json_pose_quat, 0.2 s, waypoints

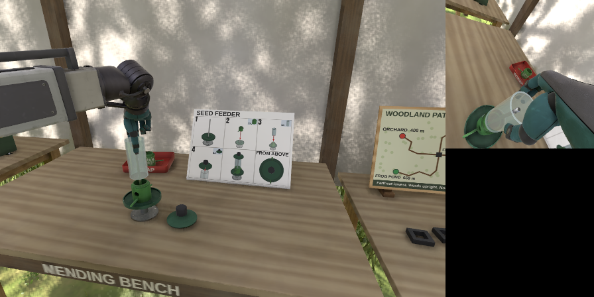R 492 -366 241, -2 0 -100, 99 17 -2, 49, tips 16 13 122, 24 77 123, 6 76 123, -8 29 64, -17 31 57. Base. Camera -261 -473 507, 91 -20 -36, -21 -98 -1
{"arm": {"position": [0.492, -0.366, 0.241], "rotation": [0.008, -0.644, -0.765, 0.005], "gripper": 0.049, "thumb": [0.016, 0.013, 0.122], "index": [0.024, 0.077, 0.123], "middle": [0.006, 0.076, 0.123], "ring": [-0.008, 0.029, 0.064], "little": [-0.017, 0.031, 0.057]}, "base": [0.000, 0.000, 0.000]}

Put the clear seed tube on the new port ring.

{"arm": {"position": [0.492, -0.366, 0.222], "rotation": [0.007, -0.644, -0.765, 0.006], "gripper": 0.034, "thumb": [0.016, 0.031, 0.118], "index": [0.022, 0.067, 0.122], "middle": [0.006, 0.064, 0.120], "ring": [-0.008, 0.029, 0.063], "little": [-0.017, 0.031, 0.058]}}
